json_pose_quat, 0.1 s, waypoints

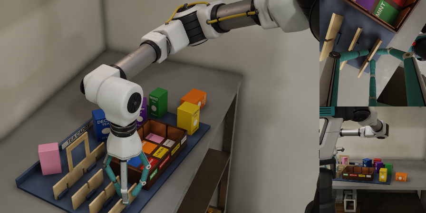R 458 -172 52, 0 1 -100, -81 58 0, 24, tips 0 -18 200, 16 9 200, -16 9 200. Base. Camera 445 659 869, -7 -83 -55, -100 9 0
{"arm": {"position": [0.458, -0.172, 0.052], "rotation": [0.002, -0.457, 0.890, 0.002], "gripper": 0.024, "thumb": [0.000, -0.018, 0.200], "index": [0.016, 0.009, 0.200], "middle": [-0.016, 0.009, 0.200]}, "base": [0.000, 0.000, 0.000]}

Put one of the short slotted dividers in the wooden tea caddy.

{"arm": {"position": [0.458, -0.172, 0.053], "rotation": [0.001, -0.452, 0.892, 0.002], "gripper": 0.003, "thumb": [0.000, -0.007, 0.200], "index": [0.006, 0.003, 0.200], "middle": [-0.006, 0.003, 0.200]}, "base": [0.000, 0.000, 0.001]}
